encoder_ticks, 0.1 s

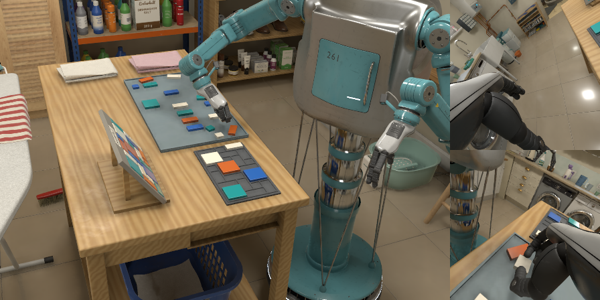R joints -19 57 7 104 96 -77 -61, 254 -356 887, -28 12 -95, 39 92 0, 10, tips 18 28 107, 18 63 108, 6 43 69. L joints 5 28 -5 144 20 -104 26, 361 252 1006, -3 0 -100, -100 0 3, 96, tips 15 12 123, 21 -106 124, 4 -106 125. Torso joints 391. Base. Camera 1524 619 1782, -67 -51 -54, -62 78 3
1836,2694,2126,3229,3146,1168,1350,10,18,28,107,18,63,108,6,43,69,2107,2365,1991,3686,2279,866,2345,96,15,12,123,21,-106,124,4,-106,125,391,0,0,2048

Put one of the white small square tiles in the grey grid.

1985,2667,2023,3220,3103,1168,1452,0,18,30,105,19,59,106,6,43,67,2107,2365,1991,3686,2280,866,2344,96,15,12,123,21,-106,124,4,-106,125,390,0,0,2048
